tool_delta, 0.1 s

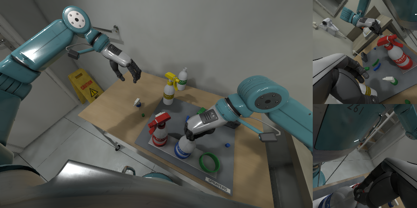R 127 364 140, -2 100 0, -99 -2 -11, 2, tips 16 33 124, 17 56 126, 6 45 63. L -118 283 361, 11 99 4, -96 9 25, 42, tips 15 -18 124, 21 -75 125, 4 -76 125. Base. Camera 1397, 0 78 62, 100 0 0

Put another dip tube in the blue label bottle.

R500500498500500500502t500498500i500500500m500500501 L488508534499502504503t500502500i500499500m500499500
